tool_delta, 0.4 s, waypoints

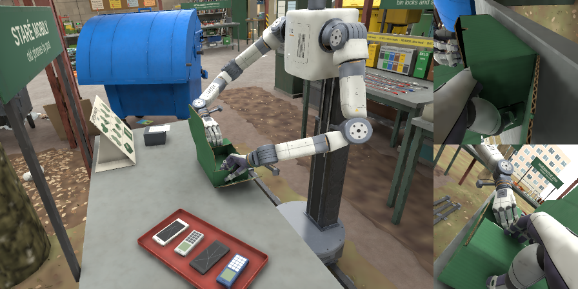R -37 607 1232, 17 89 -42, 32 -46 -83, 76, tips 16 4 125, 20 95 126, 4 97 125, -12 93 122, -28 94 107. L 0 665 1020, -76 64 -16, 20 0 -98, 0, tips 17 -36 125, 22 -49 125, 5 -48 125, -12 -47 121, -27 -49 110. Base. Camera 1499, -3 45 89, 100 6 0

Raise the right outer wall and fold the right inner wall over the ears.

R498497503505499501493t499504500i500497500m500497500r500497500l500498501 L506500504501496501500t502474489i497516493m500505497r500501500l500500500 B500500500
